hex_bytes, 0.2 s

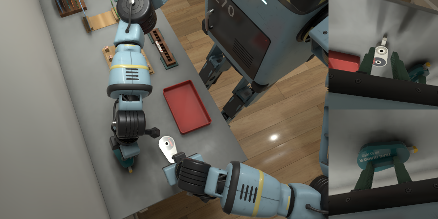R -136 807 202, -24 97 -11, 39 0 -92, 41. L 45 793 153, -13 94 31, -92 0 -39, 34. Base. Camera 856, 0 92 40, 100 0 0

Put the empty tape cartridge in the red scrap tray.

80B7F5821800800800B8184E7F6874800800800B03800800800
